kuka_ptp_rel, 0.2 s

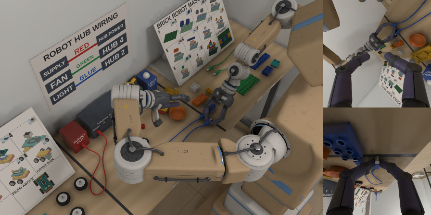R joints 90 11 -123 100 -23 -5 -5, 338 28 16, 1 57 -82, -100 2 0, 7, tips 0 -12 146, 0 11 146. L joints 97 55 -93 98 -54 49 16, 368 175 230, -21 -80 -57, 61 35 -71, 30, tips 0 23 145, 0 -23 146. Torso joints 488. Base. Camera -134 737 1152, 45 -42 -78, -69 -73 -1

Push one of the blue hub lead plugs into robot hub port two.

R: PTP_REL {A1 1.89, A2 0.55, A3 1.07, A4 1.79, A5 -1.31, A6 0.29, A7 1.54}
R: GRIP(0.0)
L: PTP_REL {A1 -0.19, A2 -0.14, A3 0.14, A4 0.12, A5 0.19, A6 -0.24, A7 0.24}
L: GRIP(30.7)
L: SET_thumb({thumb_x 0.0, thumb_y 1.0, thumb_z 1.0})
L: SET_index({index_x 0.0, index_y -0.2, index_z 0.9})
